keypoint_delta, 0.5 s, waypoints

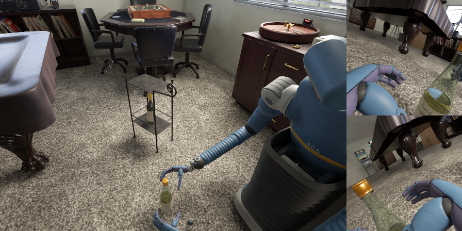R -15 1066 706, -48 30 -82, -87 -5 49, 112, tips 15 -21 141, 23 105 142, 6 105 142, -10 105 138. L -24 1128 550, -7 41 91, 99 11 3, 116, tips 15 25 140, 23 -108 142, 6 -108 142, -10 -108 137. Camera 1270, 0 60 80, 100 0 0

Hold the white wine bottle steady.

R480479523544479496518475461t500499500i500501500r500501500 L500500500t500500500i500501499m500500500r500500500
